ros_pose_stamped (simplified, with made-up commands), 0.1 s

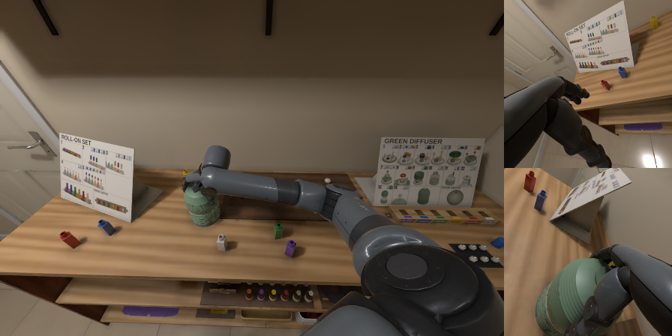R 611 -68 128, 1 0 -100, 87 50 0, 96, tips 17 -16 119, 30 112 120, 6 116 118, -18 111 119. L 426 428 292, 0 1 -100, -100 0 0, 96, tips 17 13 122, 29 -106 123, 6 -107 125, -18 -107 121. Base. Head -27 38. Camera 125 -39 612, 70 -36 -62, -46 -89 0
right_pose: {position: {x: 0.6113, y: -0.0680, z: 0.1280}, orientation: {x: 0.502, y: 0.865, z: 0.001, w: 0.003}}
right_gripper: {position: 0.0960}
right_thumb: {thumb_x: 0.0167, thumb_y: -0.0161, thumb_z: 0.1193}
right_index: {index_x: 0.0297, index_y: 0.1121, index_z: 0.1200}
right_middle: {middle_x: 0.0056, middle_y: 0.1163, middle_z: 0.1178}
right_ring: {ring_x: -0.0183, ring_y: 0.1105, ring_z: 0.1193}
left_pose: {position: {x: 0.4256, y: 0.4283, z: 0.2918}, orientation: {x: -0.707, y: 0.707, z: 0.005, w: 0.002}}
left_gripper: {position: 0.0960}
left_thumb: {thumb_x: 0.0169, thumb_y: 0.0127, thumb_z: 0.1219}
left_index: {index_x: 0.0291, index_y: -0.1060, index_z: 0.1235}
left_middle: {middle_x: 0.0056, middle_y: -0.1069, middle_z: 0.1246}
left_ring: {ring_x: -0.0180, ring_y: -0.1070, ring_z: 0.1210}
base: {forward: 0.0000, left: 0.0000, turn_left: 0.000}
head: {pan: -0.477, tilt: 0.671}

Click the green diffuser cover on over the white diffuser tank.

right_pose: {position: {x: 0.6107, y: -0.0688, z: 0.1159}, orientation: {x: 0.502, y: 0.865, z: -0.003, w: 0.000}}
right_thumb: {thumb_x: 0.0175, thumb_y: 0.0009, thumb_z: 0.1234}
right_index: {index_x: 0.0297, index_y: 0.1001, index_z: 0.1237}
right_middle: {middle_x: 0.0056, middle_y: 0.1137, middle_z: 0.1182}
right_ring: {ring_x: -0.0194, ring_y: 0.1077, ring_z: 0.1201}
left_pose: {position: {x: 0.4265, y: 0.4282, z: 0.2916}, orientation: {x: -0.707, y: 0.707, z: 0.005, w: 0.002}}
